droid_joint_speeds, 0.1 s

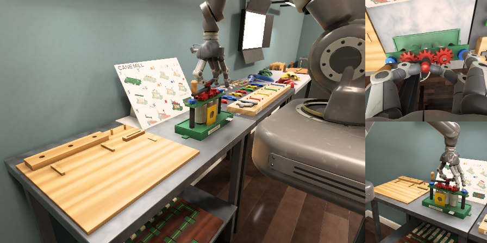R joints 5 31 -30 99 2 66 34, 544 -260 189, 0 2 -100, -10 -99 -2, 16, tips 0 -23 157, 30 94 176, 0 17 159, -30 94 176. Torso joints 761. Base. Camera 25 496 384, 61 -70 -37, -75 -66 0

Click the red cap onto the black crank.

[0.00, 0.00, 0.00, 0.00, 0.00, 0.00, 0.00, 0.99, 0.000, 0.000, 0.000, 0.000, 0.000, 0.000, 0.000, 0.000, 0.000, 0.000, 0.000, 0.000, 0.000, 0.000, 0.000, 0.00]
